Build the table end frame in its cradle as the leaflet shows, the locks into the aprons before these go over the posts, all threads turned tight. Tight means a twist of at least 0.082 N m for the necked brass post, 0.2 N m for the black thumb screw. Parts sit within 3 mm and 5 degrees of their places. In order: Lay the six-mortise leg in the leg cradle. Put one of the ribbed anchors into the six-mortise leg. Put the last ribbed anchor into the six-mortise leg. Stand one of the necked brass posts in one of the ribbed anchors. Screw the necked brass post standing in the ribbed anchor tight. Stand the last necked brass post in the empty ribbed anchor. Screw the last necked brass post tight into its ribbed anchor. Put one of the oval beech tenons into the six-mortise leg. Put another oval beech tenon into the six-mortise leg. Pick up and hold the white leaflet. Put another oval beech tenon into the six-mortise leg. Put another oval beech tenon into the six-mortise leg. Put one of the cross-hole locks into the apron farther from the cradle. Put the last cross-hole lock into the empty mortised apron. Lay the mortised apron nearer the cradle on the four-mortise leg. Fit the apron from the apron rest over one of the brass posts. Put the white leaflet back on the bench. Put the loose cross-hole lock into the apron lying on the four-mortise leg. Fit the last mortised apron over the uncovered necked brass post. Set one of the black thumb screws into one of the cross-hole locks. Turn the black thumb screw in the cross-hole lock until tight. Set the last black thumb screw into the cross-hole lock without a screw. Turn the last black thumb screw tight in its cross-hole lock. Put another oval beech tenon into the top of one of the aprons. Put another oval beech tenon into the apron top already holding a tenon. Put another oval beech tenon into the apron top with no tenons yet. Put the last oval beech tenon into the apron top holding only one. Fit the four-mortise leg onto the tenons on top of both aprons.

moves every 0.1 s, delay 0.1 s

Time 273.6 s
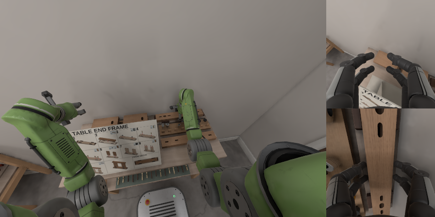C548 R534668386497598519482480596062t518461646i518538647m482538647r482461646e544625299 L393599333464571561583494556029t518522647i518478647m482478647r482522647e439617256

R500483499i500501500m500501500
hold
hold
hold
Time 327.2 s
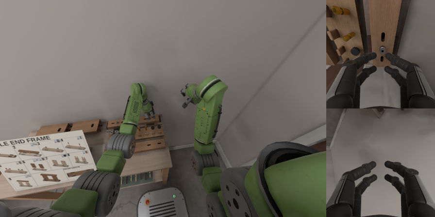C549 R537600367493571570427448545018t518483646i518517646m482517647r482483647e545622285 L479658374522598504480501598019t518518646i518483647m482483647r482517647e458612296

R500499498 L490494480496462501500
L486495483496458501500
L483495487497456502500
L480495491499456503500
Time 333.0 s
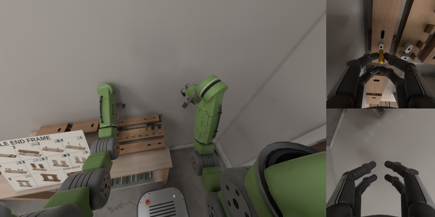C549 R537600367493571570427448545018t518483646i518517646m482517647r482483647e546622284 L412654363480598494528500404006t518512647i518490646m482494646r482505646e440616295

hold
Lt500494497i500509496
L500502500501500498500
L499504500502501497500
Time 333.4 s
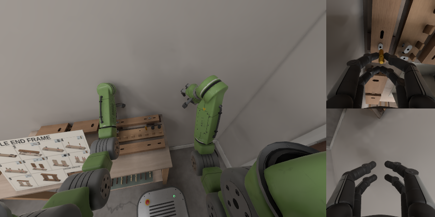C548 R537600367493571570427448545018t518483646i518517646m482517647r482483647e546622285 L412654363480598494528500404007t518513647i518490647m482493646r482505646e439617295

L499505499
L500505498
L500505498
L501505498
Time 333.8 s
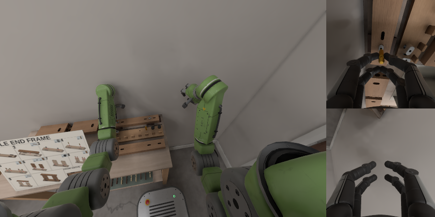C549 R537600367493571570427448545018t518483646i518517646m482517647r482483647e546622285 L412656364482598496527501404007t518513646i518490646m482493646r482505646e439618294

L500505499
L500504499
hold
hold
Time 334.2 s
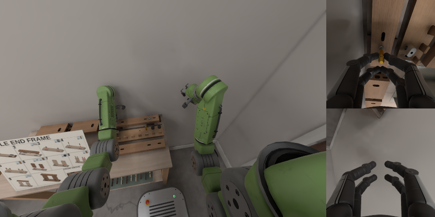C549 R537600367493571570427448545018t518483646i518517646m482517647r482483647e546622285 L412658364482598496527501404007t518513646i518490646m482493646r482505646e439619294

L501501502500523500500t500491496i500514494m500512494r500488494
L501501505500546500500t500487495i500519491m500517491r500483491
L502501506500558500500t500485494i500522489m500520489r500480489
L503501506500560500500t500483492i500526486m500524487r500476486
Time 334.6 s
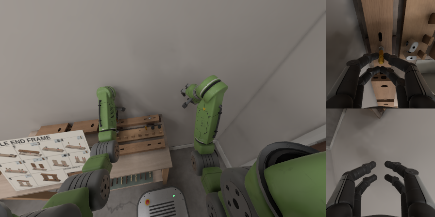C548 R537600367493571570427448545018t518483646i518517646m482517647r482483647e546622285 L412658365482598502497501400006t518512646i518490646m482494646r482505646e439620292

L505500506500560501500t500480490i500530482m500527483r500473482
L506500505500560501500t500478488i500534479m500530480r500470479
L507500503500560500500t500475486i500537476m500533477r500466476
L508500501500559500500t500472483i500539472m500536473r500464472
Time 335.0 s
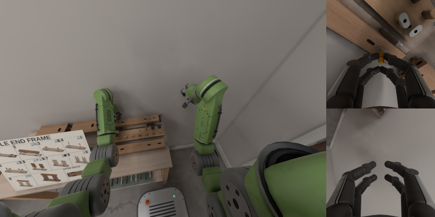C548 R537600367493571570427448545018t518483646i518517646m482517647r482483647e546622285 L414658368488598514423500436005t518511646i518490646m482494645r482504645e438623289

L509500500501559500500t500473484r500464473
L509500498501559500500
L508500496500559500500i500539473
L508500495500559500500
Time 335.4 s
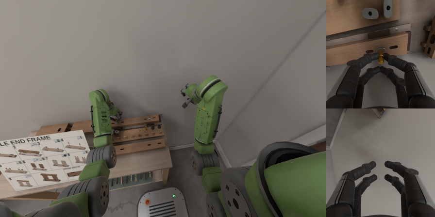C548 R537600367493571570427448545018t518483646i518517646m482517647r482483647e546622285 L417658369503598519401500515005t518511646i518491646m482494645r482504645e436622287

L507500494500559500500
L506500492500559500500
L504500491500559501500
L503500491500555500500
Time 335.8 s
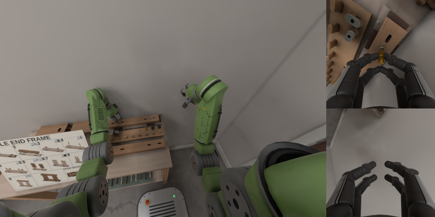C548 R537600367493571570427448545018t518483646i518517646m482517647r482483647e546622285 L420659367515598510445500584004t519511646i518491646m482494645r482504645e434617290

L502500494500536500500
hold
L501500498
hold
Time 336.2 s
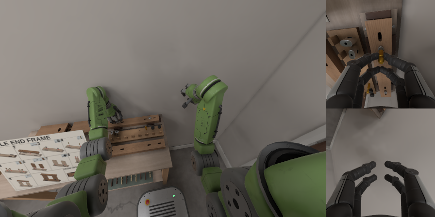C549 R537600367493571570427448545018t518483646i518517646m482517647r482483647e546622285 L421659365518598501495500600004t519511646i518491646m482494645r482504645e433613292

Lt500479489i500531481m500529482r500471481
L499498499501498498500t500493497i500512495m500511495r500489495
L498497499501496497500t500501500i500500501m500499500r500501500
L498497500501494498500t500501500i500499500
L499498501500489499500t500501500i500498500m500499500r500501500
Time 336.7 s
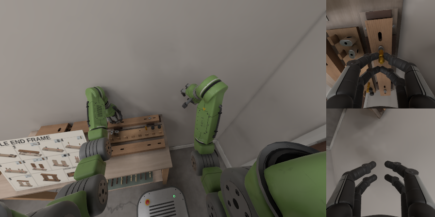C549 R537600367493571570427448545018t518483646i518517646m482517647r482483647e546622285 L421658365520598502493500600007t519513646i518490646m482493646r482505646e432613292

L499499503500472500500t500501499i500498499m500499499r500501499
L498499504500454500500t500505500i500495499m500493500r500507500
L497499504500444500500t500506500i500494499m500491500r500511500
L496499504501443500500t500504501i500495500m500492501r500510501
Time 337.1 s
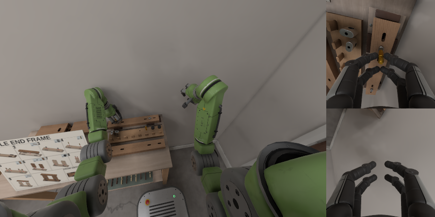C549 R537600367493571570427448545018t518483646i518517646m482517647r482483647e546622285 L420658366518598509456500590013t519515646i518486646m482491645r482507645e433617290

L495499503501442500500t500500501m500495501r500507501
L495499502500442499500m500497501
L495499501500442499500t500499500
L494499500500443500500
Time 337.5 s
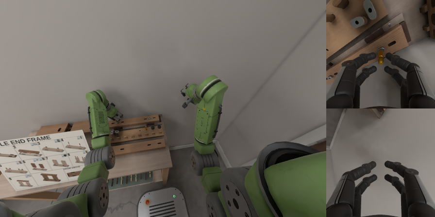C548 R537600367493571570427448545018t518483646i518517646m482517647r482483647e546622285 L417658368506598521404500529020t519518647i518482646m482483646r482517646e436623286

L493500498500442500500
L494499497500442500500
L495499495500442499500
L496499494500443500500
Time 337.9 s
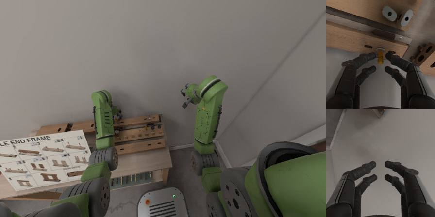C548 R537600367493571570427448545018t518483646i518517646m482517647r482483647e546622285 L414658368489598518413500450020t519518647i518482646m482482647r482518646e439624286

L496499494500443500500
L498499493500443500500
L499499492500442500500
L500499492500446500500
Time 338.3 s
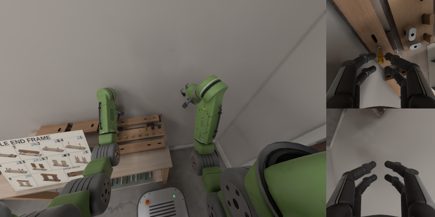C548 R537600367493571570427448545018t518483646i518517646m482517647r482483647e546622285 L412658366480598505477500403020t519518647i518482646m482482647r482518646e440622291

L500499495500465500500
hold
hold
hold
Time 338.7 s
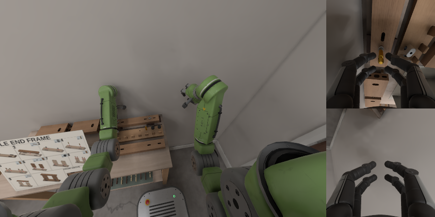C549 R537600367493571570427448545018t518483646i518517646m482517647r482483647e546622285 L412658363480598494529500404020t519518647i518482646m482482647r482518646e440618294

hold
hold
L501500499
hold
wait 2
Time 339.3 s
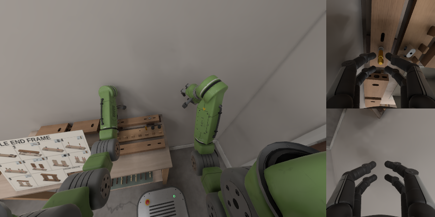C549 R537600367493571570427448545018t518483646i518517646m482517647r482483647e546622285 L412658363480598494528500404020t519518647i518482646m482482647r482518646e440618294

Lt500495500i500504500m500505500r500495500
hold
Lt500495500m500505500
Lt500495500i500504500m500505500r500495500
Li500504500m500504500r500496500
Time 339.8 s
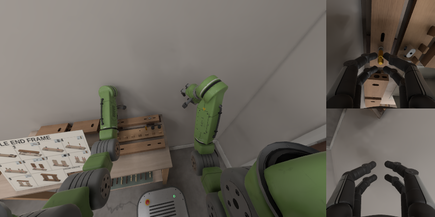C549 R537600367493571570427448545018t518483646i518517646m482517647r482483647e546622285 L412658364480598494528500404012t519513647i518485646m482486647r482513646e440618294

Lt499500500
Lt500495498i500505498m500506498r500495498
Lt500487494i500516492m500517492r500484492
L499499500500512500500t500480490i500526487m500525486r500475486
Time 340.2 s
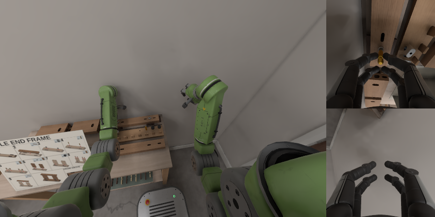C549 R537600367493571570427448545018t518483646i518517646m482517647r482483647e546622285 L412658364480598494528500404008t518512647i518487646m482492646r482508646e440618294

L499500503500535500500t500482491i500523488m500520489r500480489
L500500505501552500500t500483492i500522489m500518490r500482490
L501500505501558500500t500484492i500520490m500517491r500483491
L503500505500559500500t500485493i500520491m500516492r500484492
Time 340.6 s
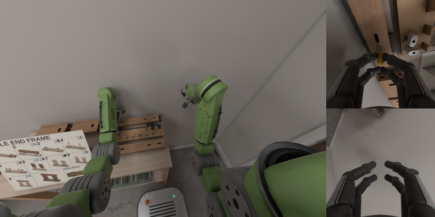C549 R537600367493571570427448545018t518483646i518517646m482517647r482483647e546622285 L412658366480598506476501403005t519510646i518489645m482495644r482505644e440621291

L505500505500559501500t500486493i500519491m500515492r500485492
L506500504500559501500t500486494r500485493
L507500503500559500500i500518492m500514493r500486493
L507500501500559500500
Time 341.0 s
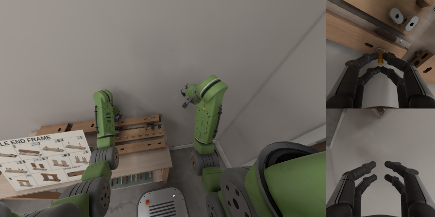C548 R537600367493571570427448545018t518483646i518517646m482517647r482483647e546622285 L414658368490598519412500453006t519510646i518489646m482495644r482506644e439624287

L508500500500559500500t500487494i500517492
L508500498500559500500i500516493m500513494r500487494
L508500496500559500500m500512494r500488494
L507500495501558500500t500488494i500515493
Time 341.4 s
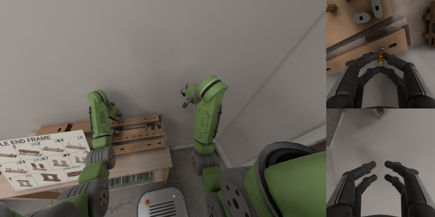C548 R537600367493571570427448545018t518483646i518517646m482517647r482483647e546622285 L418658369507598520406500535006t519510647i518489646m482495645r482506644e436622286

L507500494500558500500
L506500493500559500500t500488495i500515494r500489495
L505500492500560500500t500487494i500516493r500487493
L503500493500547500500t499485493i500517492m500515492r500485492
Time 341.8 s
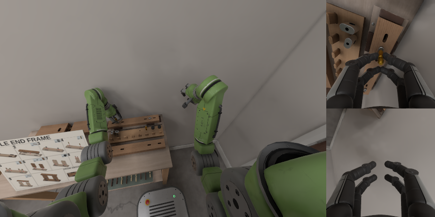C548 R537600367493571570427448545018t518483646i518517646m482517647r482483647e546622285 L420658366519598508463499593006t519511646i518489645m482495645r482506644e433617290

L502500495500524500500
hold
Li500518492
hold
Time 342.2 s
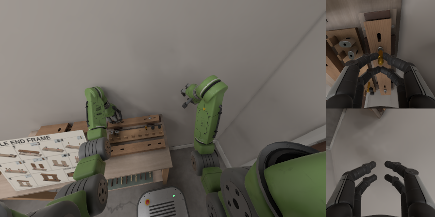C549 R537600367493571570427448545018t518483646i518517646m482517647r482483647e546622285 L420658365521598502495499600006t519510646i518489645m482495644r482505644e432612292

L502499498t500492497i500509497m500508497r500492497
L502498498500497500500t500499500i500501500m500501500r500499500
L503498499500495500500t500501500i500499500m500499500r500501500
L502499499500492500500t500501500i500498500m500499500r500501500
L501499501499481500500t500501499i500498499m500498499r500502499
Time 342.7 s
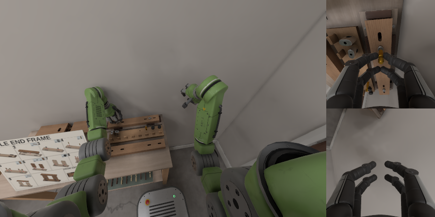C549 R538600367493571570427448545018t518483646i518517646m482517647r482483647e546622285 L421658365521598503491499600009t519513647i518487646m482493645r482507645e432613291

L499499503499462500500t500502499i500497499m500498499r500502499
L497499504500448500500t500505499i500495500m500492500r500508500
L496499504500443500500t500506500i500496501m500491502r500509502
L495499504500442500500t500503500m500492502r500508502
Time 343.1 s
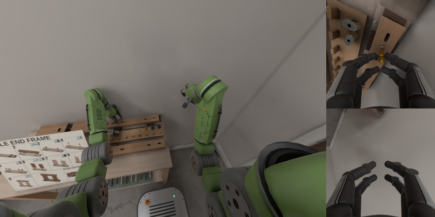C549 R537600367493571570427448545018t518483646i518517646m482517647r482483647e546622285 L420658367517598513439500579017t519517646i518484645m482489645r482511644e433618289

L494499503500442500500m500495501
L494500502500442500500
L493499501500442500500
L493499499501443500500r500501500
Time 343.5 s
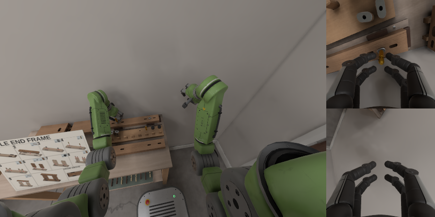C548 R537600367493571570427448545018t518483646i518517646m482517647r482483647e546622285 L417658369502598521400500509020t519519646i518482646m482482646r482517646e436623286

L494499497501443500500
L494499496500442499500
L495499495500442499500
L496499494500443500500
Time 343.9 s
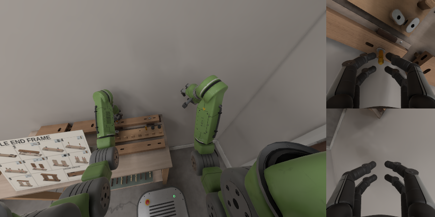C548 R537600367493571570427448545018t518483646i518517646m482517647r482483647e546622285 L414658368487598516425501434020t519519646i518482646m482482646r482518646e439624287

L497500493500443500500
L498499493500442500500
L499499492500442500500
L500498493500455500500
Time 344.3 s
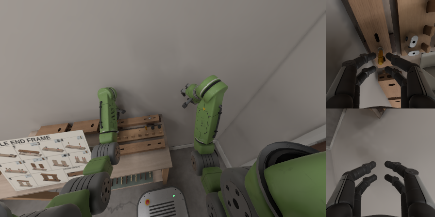C549 R537600367493571570427448545018t518483646i518517646m482517647r482483647e546622285 L412658365479598501498501400020t519519646i518482646m482482646r482518646e440621291

L500499496500477500500
hold
hold
L501499498t500498500i500502500m500502500r500498500
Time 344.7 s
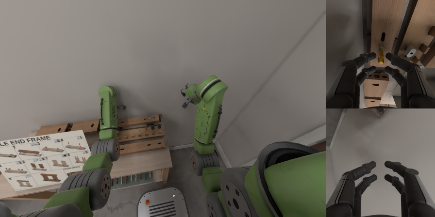C549 R537600367493571570427448545018t518483646i518517646m482517647r482483647e546622285 L412658364480598495528501404020t519519646i518482646m482482646r482518646e440618294

Lt500496500i500504500m500504500r500496500
L500500498t500496500
Lt500496500i500504500m500504500r500496500
Lt500496500i500504500m500504500r500496500
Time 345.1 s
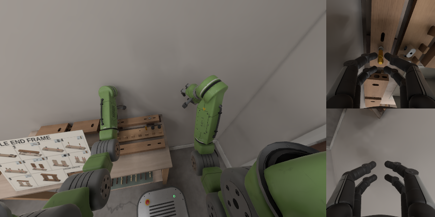C549 R537600367493571570427448545018t518483646i518517646m482517647r482483647e546622285 L412658363480598495528501404013t519515646i518485646m482485646r482515646e440619294

Lt500496500i500504500m500504500r500496500
Lt500499500i500500501m500501500r500499500
Lt500490496i500515493m500514494r500486494
Lt500480489i500529483m500527484r500473484
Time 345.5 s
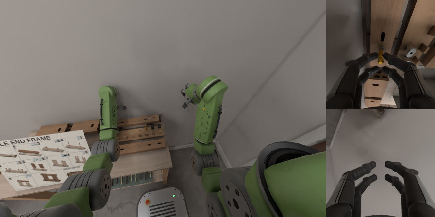C549 R537600367493571570427448545018t518483646i518517646m482517647r482483647e546622285 L412658363480598495528501404009t519512647i518487647m482489646r482511646e440619294

Lt500476486i500536477m500532479r500468479
L501499499500503500500t500479488i500533480m500525484r500475484
L501499502500523500500t500478488i500533480m500526484r500474484
L501500504500545500500i500534480
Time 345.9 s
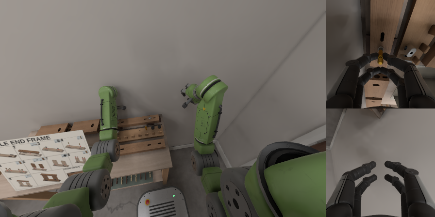C549 R537600367493571570427448545018t518483646i518517646m482517647r482483647e546622285 L412659363479598496524501403005t519510645i518489646m482495643r482505643e440619293

L502500505500557500500
L503500505500559500500
L505500505500559500500
L506500504500560500500
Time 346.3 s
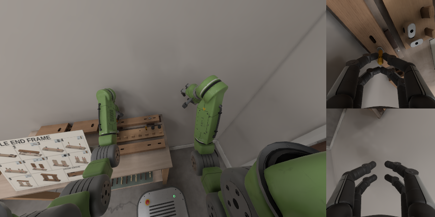C549 R537600367493571570427448545018t518483646i518517646m482517647r482483647e546622285 L413659367482598511448500415005t519510645i518489646m482495643r482505643e440623289

L507500502500560500500i500533480
L508500501500559500500m500525485r500475485
L509500499500559500500i500532481
L509500498500560500500
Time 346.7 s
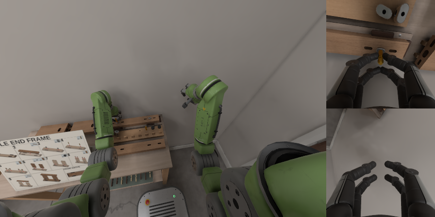C549 R537600367493571570427448545018t518483646i518517646m482517647r482483647e546622285 L416659369496598521402500482005t519510645i518489646m482495643r482505643e438624286

L509500496500560500500
L508500495500559500500
L507500494500559500500t500479489i500531482m500524486r500476486
L506500492500559500500
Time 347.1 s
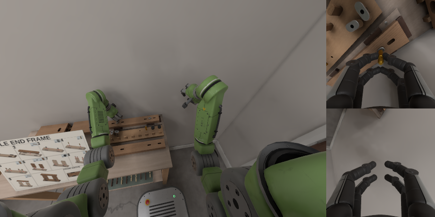C549 R537600367493571570427448545018t518483646i518517646m482517647r482483647e546622285 L419659368512598517421499562005t519510646i518489646m482495643r482505643e435621287

L505500491500559500500
L503500492500555500500i500530483m500523486r500477486e495484513
L502500494499536500500t500480489i500529483
Li500529484m500522487r500478487
